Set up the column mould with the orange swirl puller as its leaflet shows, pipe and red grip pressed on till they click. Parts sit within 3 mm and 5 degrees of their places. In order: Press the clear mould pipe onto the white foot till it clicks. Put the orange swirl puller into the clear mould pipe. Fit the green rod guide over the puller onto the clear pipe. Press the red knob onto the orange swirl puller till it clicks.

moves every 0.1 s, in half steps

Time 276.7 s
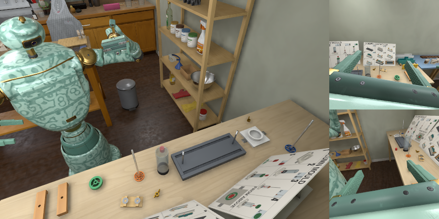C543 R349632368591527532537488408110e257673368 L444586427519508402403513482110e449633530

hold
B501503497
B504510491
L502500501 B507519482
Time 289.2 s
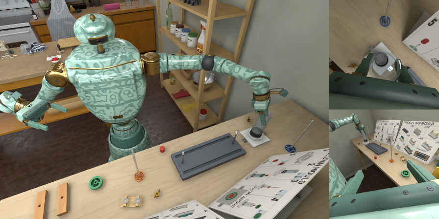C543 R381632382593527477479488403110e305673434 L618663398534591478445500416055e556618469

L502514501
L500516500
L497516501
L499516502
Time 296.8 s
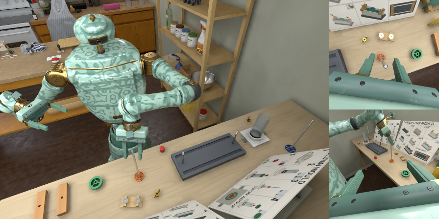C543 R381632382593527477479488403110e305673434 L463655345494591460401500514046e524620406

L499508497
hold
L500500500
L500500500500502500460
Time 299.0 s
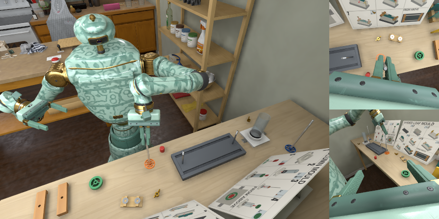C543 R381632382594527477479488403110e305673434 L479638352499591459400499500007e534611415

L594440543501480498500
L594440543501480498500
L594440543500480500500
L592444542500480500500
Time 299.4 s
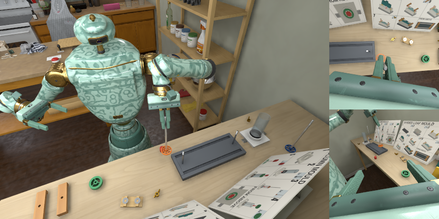C543 R381632382594527477479488403110e305673434 L496627359505591459401500488007e543604429

L597448543501480498500
L600452542501478498500
L601456541500478500500
L602460542500480500500
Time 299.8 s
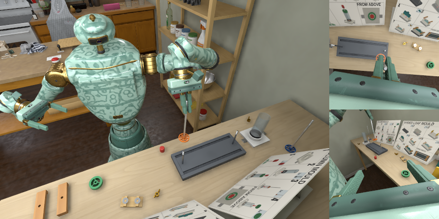C543 R381632382594527477479488403110e305673434 L519616369511591461404499472007e549601442

L607464543501480498500
L607470543501480498500
L606476540500478500500
L608482541500478500500
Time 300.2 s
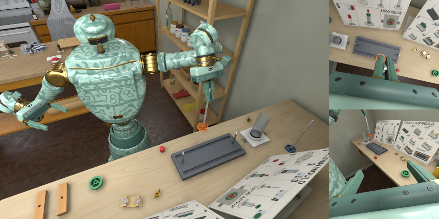C543 R381632382594527477479488403110e305673434 L541609378516591463409499458007e553601454

L612486542501480498500
L611490540501480498500
L610494538501480498500
L611500536499480497500
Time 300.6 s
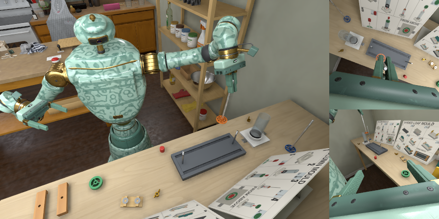C543 R381632382593527477479488403110e305673434 L564607386521592466416499446007e554602461

L615504538499480497500
L613506537499480497500
L615506538500478500500
L613508537500478500500
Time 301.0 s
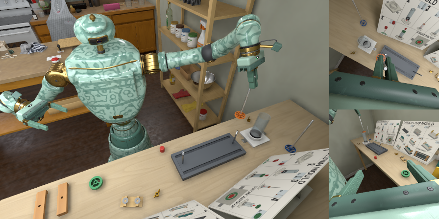C543 R381632382593527477479488403110e305673434 L584608393526591469424499436007e555603464

L611508536501480498500
L599510532501480496500
L584510527499482497500e496482488
L559510517499486497500e497482491
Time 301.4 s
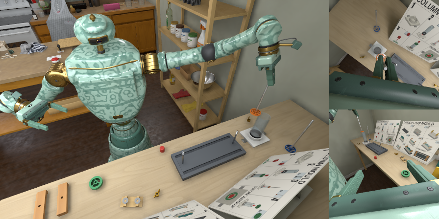C543 R381632382593527477479488403110e305673434 L608611400530592473435499424007e554601462

L538508509499490497500
L519504504
L506500502501498498500
hold
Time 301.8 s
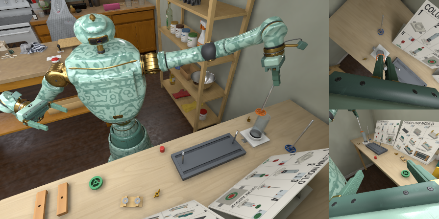C543 R381632382593527477479488403110e305673434 L613612401532591475438500421007e554600460

hold
hold
L510504492
L520508485
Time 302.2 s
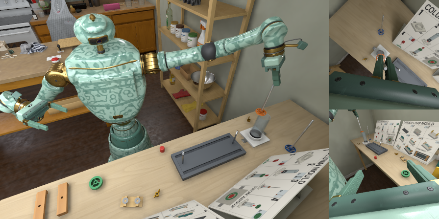C543 R381632382593527477479488403110e305673434 L614612401532591475438500421007e553599459

L523508482
L519508484
L511508491
L504510498
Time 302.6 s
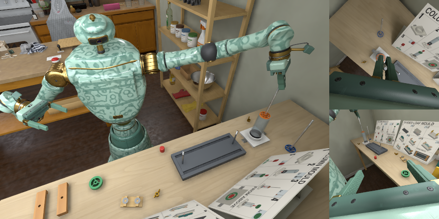C543 R381632382593527477479488403110e305673434 L618615398532591475438500421007e552598454

L499512502
L499514502
L499514502
L500514500
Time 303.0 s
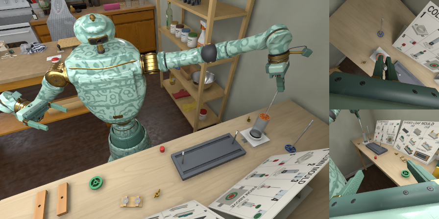C543 R381632382593527477479488403110e305673434 L618618398532591475438500421007e553600456

hold
hold
hold
L499518502
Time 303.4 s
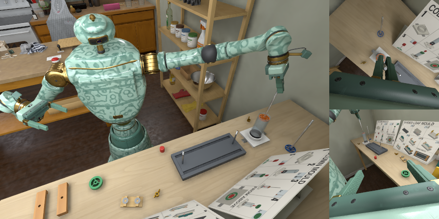C543 R381632382593527477479488403110e305673434 L618619398532591475438500421007e553601456

L499540502
L499562502
L500578500499500502500
L500586500
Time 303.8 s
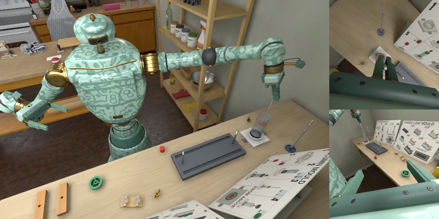C543 R381632382593527477479488403110e305673434 L618631397532591475438500421007e555608461

L499588502
L499582502
L499574502
L497556501
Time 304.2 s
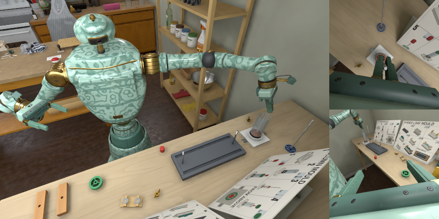C543 R381632382593527477479488403110e305673434 L618649398532591475438500421007e556614467

L497538501
L498516499
L499506502500500500535
L502508501
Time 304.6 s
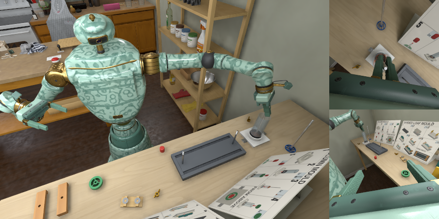C543 R381632382593527477479488403110e305673434 L617653398533591475438501421022e556615468

hold
hold
hold
hold
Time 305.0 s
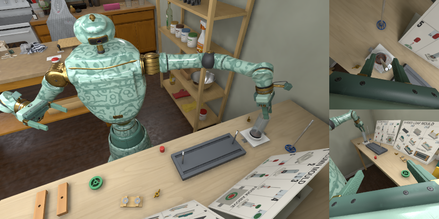C543 R381632382593527477479488403110e305673434 L617654398532591475438500422042e556615468

hold
L495480504
L490458508
L482432512
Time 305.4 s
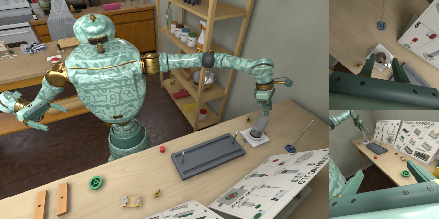C543 R381632382593527477479488403110e305673434 L616648398532591475438500422042e556615469

L474414513500502500500
L462402513500504500500
L449404511502506501503
L432412504502508501500
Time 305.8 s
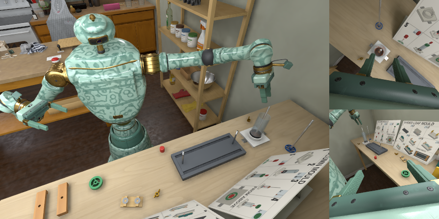C543 R381632382593527477479488403110e305673434 L607629401531591473436500424045e556612470

L416426498500508500500
L402446490500510500500
L392468483502510501504
L391492478502510501500
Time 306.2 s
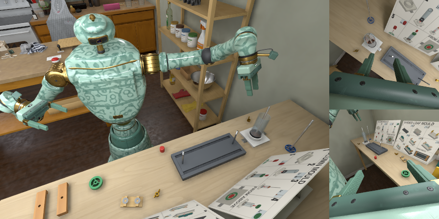C543 R381632382593527477479488403110e305673434 L587619398530591471431500428049e556611471

L387506473502512501500
L388520471502512501500
L391530471501510503503
L396540471501510503500e497498493
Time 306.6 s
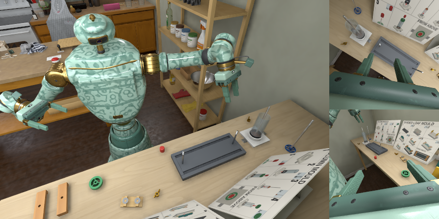C543 R381632382593527477479488403110e305673434 L564624392528591469426500433052e556612471

L395544469499512502500e499496487
L398548468499510502500e498496479
L400552469501510503504e499496470
L401552468501510503500e498494464
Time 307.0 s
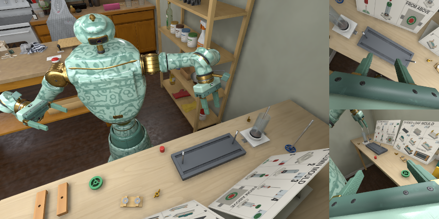C543 R381632382593527477479489403110e305673434 L543634386526591467421500439056e556611467

L401554468499510502500
L401552468499512502500
L398552468500512500503
L398552468502512501500
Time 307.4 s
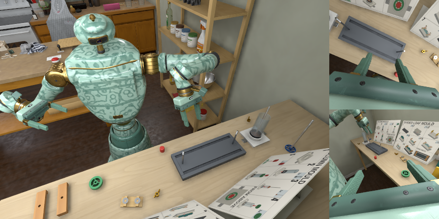C543 R381632382593527477479488403110e305673434 L523644379524591465417500445059e555609455

L398550468501512503500
L399550466499512502500
L398548468499512502505
L398546468499512502500e463504416
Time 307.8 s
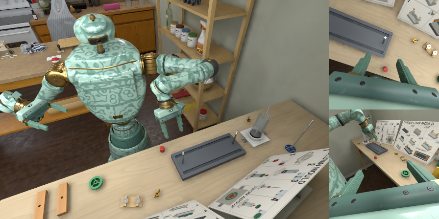C543 R381632382593527477479488403110e305673434 L502654372520591463412500452064e549610438

L396546467500514500500
L397544465500514500500
L396544467499514502504
L396542467499514502500
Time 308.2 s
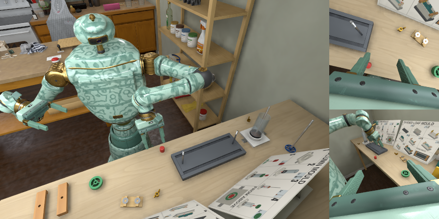C543 R381632382593527477479488403110e305673434 L483662366517591461409500459068e538612420

L394540467499516502503
L392538466499518502500
L395536466499518502504
L392532466498518499500e416510442
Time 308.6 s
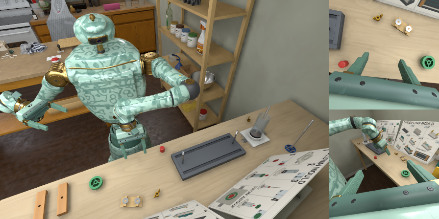C543 R381632382593527477479488403110e305673434 L459672358512591459404500471075e522617405

L394530467498518499503e413500449
L393528465499518502500e413508457
L393530465499518502503
L393530465499520502500e410516469
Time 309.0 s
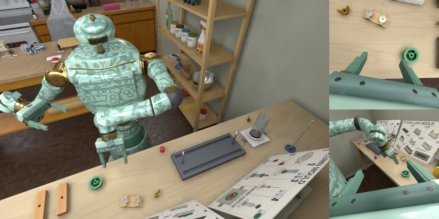C543 R381632382593527477479489403110e305673434 L436678350507590458401500484081e503619395

L396530467497520501500e409508476
L406528471497518501500e417512483
L422524475499514502503
L446520480499510502500
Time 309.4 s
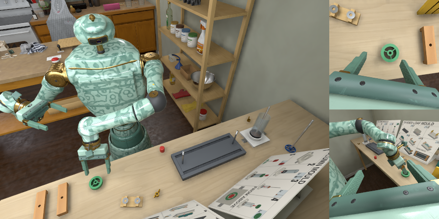C543 R381632382593527477479488403110e305673434 L418683344503590457400501495084e486621392

L466516486499506502500
L485508494
hold
hold
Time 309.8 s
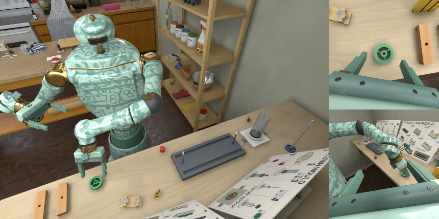C543 R381632382593527477479488403110e305673434 L415685343502590457400500497084e481623391

hold
L502514494
L501528488
L500536486
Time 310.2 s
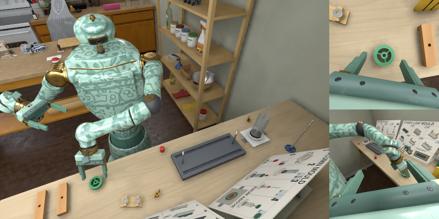C543 R381632382593527477479489403110e305673434 L415689341501590457400500497084e481625392

L500534486
L501526488
L500516493
L499508497
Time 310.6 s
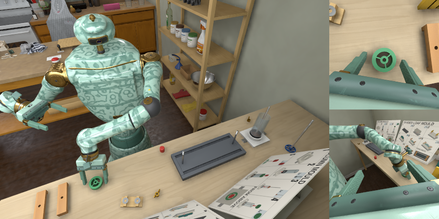C543 R381632382593527477479488403110e305673434 L415694339501590457400500497084e479629392

hold
hold
L500500500500500500460
L500500500500500500460
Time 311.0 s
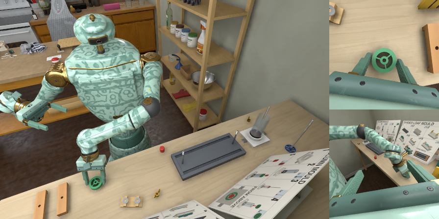C543 R381632382593527477479488403110e305673434 L415694339501590456400500497057e479630392

L500500500500500500460
L502498501500500500490
L502498501500500500490
L500498500500500500490
L499500502
hold
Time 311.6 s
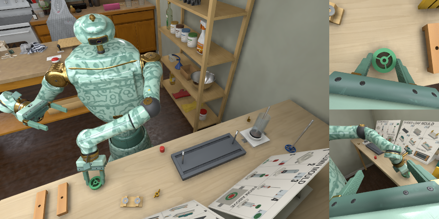C543 R381632382593527477479488403110e305673434 L415694339501590457400500497056e479630392

hold
hold
hold
L500482500
L502466501
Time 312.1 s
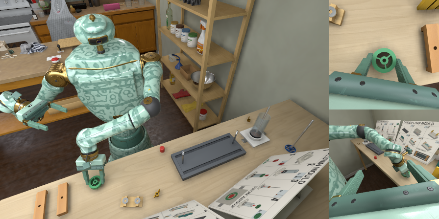C543 R381632382593527477479489403110e305673434 L415692339501590456400500497056e479629392

L509464504500498500500
L521470508500494500500
L546470518500490500500
L572468526500486500500
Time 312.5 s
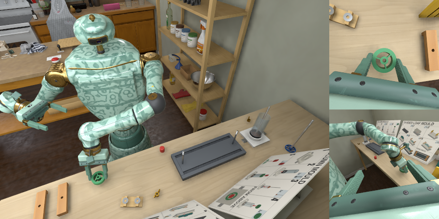C543 R381632382594527477479489403110e305673434 L422685341503590456400500492056e485624392

L594466533500484500500
L603466538500484500500
L606468540501484498500
L606468540501484498500
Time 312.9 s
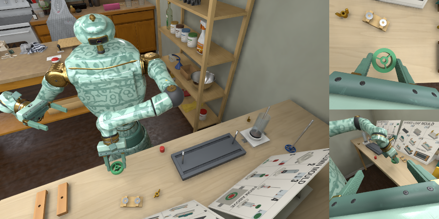C543 R381632382594527477479488403110e305673434 L444678349508590456402499480056e504618396

L606468540501482498500
L606468540503484499500
L607468538503484499500
L607468538501484498500
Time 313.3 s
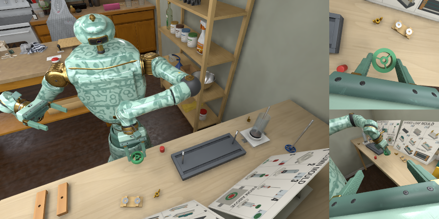C543 R381632382594527477479488403110e305673434 L463672356512590458404499471056e523613406

L607468538501484498500
L609468539501484498500
L609470539501484498500
L607470538501484498500
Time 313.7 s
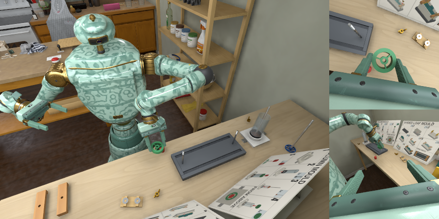C543 R381632382594527477479488403110e305673434 L488665365518590460409500459056e539609421

L607470538500484500500
L607470538500484500500
L607470538501484498500
L609470539501484498500
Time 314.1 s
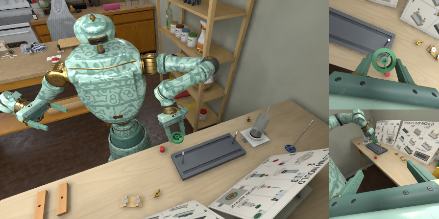C543 R381632382594527477479488403110e305673434 L511659373522590462414499449056e550609441

L607468538501484498500
L607470538500484500500
L607470538500484500500
L609470537501484498500
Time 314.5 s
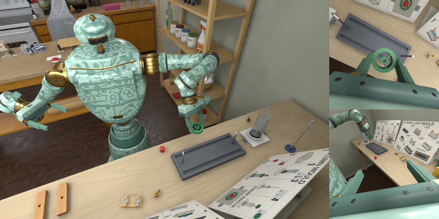C543 R381632382594527477479488403110e305673434 L533653381526590465420499440056e555612460

L609468537501484498500
L609468537501484498500
L607470538501484498500
L609470537498484499500
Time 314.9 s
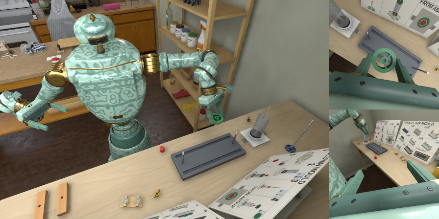C543 R381632382594527477479488403110e305673434 L556646388530590468428500431056e556615472

L610470538498484499500
L610470538501484498500
L607472538501484498500
L606472537501484498500
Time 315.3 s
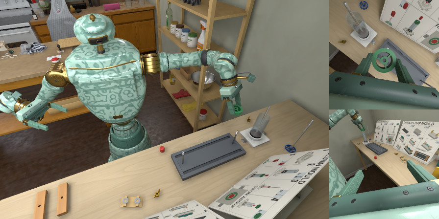C543 R381632382593527477479488403110e305673434 L579640396533590472436499423056e556617478

L610472538499484497500
L607474535499484497500
L598476531499484497500
L579480526501488498500
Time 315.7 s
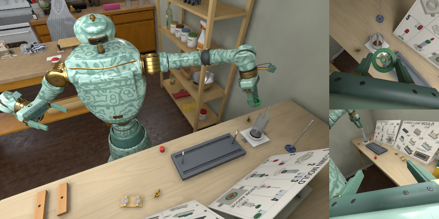C543 R381632382593527477479488403110e305673434 L600635403536590476445499417056e556616478

L558488518501492498500
L539494510499494497500
L519498504
hold
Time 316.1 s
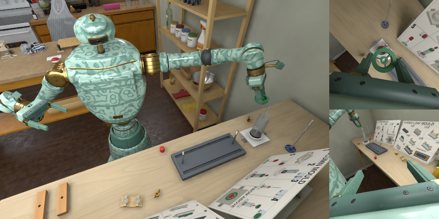C543 R381632382593527477479488403110e305673434 L607634405538590477447500415056e556615476

L500498500500500500500
hold
hold
L509502494
L522502486
